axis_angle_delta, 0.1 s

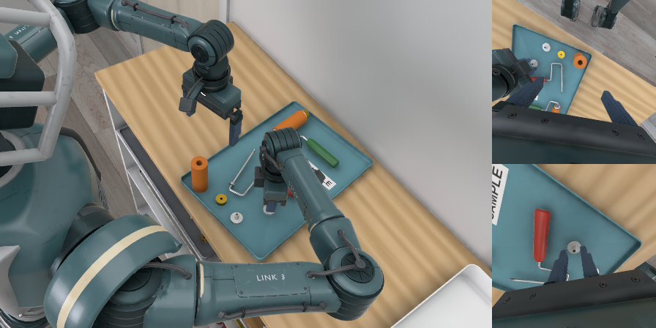R 445 -193 43, 0 0 -100, -79 -61 0, 25. L 415 -38 215, 0 0 -100, 0 100 0, 110. Base. Camera -28 -450 908, 48 34 -81, 64 -76 6

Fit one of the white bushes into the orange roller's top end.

right position: -0.1 0.0 -1.4; rotation: 0.89 0.42 -0.15 0.1
left position: 0.0 0.0 0.0
base: 0.0 0.0 0.0
